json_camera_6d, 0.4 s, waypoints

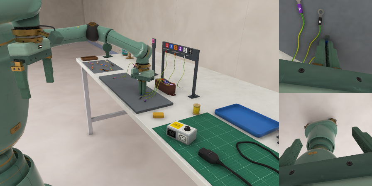R -278 -21 572, 0 92 38, -10 38 -92, 110. L 16 -4 1059, 1 92 39, -82 -22 53, 4. Base. Camera 416, 0 -92 -38
{"right": {"position": [-0.278, -0.021, 0.572], "rotation": [0.995, 0.036, -0.095, -0.102, 0.381, -0.919], "gripper": 0.110}, "left": {"position": [0.016, -0.004, 1.059], "rotation": [-0.570, 0.325, -0.754, -0.821, -0.219, 0.527], "gripper": 0.004}, "base": [0.000, 0.000, 0.000]}

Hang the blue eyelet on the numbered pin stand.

{"right": {"position": [-0.278, -0.021, 0.572], "rotation": [0.995, 0.036, -0.095, -0.102, 0.381, -0.919], "gripper": 0.110}, "left": {"position": [0.027, -0.072, 1.035], "rotation": [-0.864, 0.295, -0.407, -0.493, -0.338, 0.802], "gripper": 0.000}, "base": [0.000, 0.000, 0.000]}
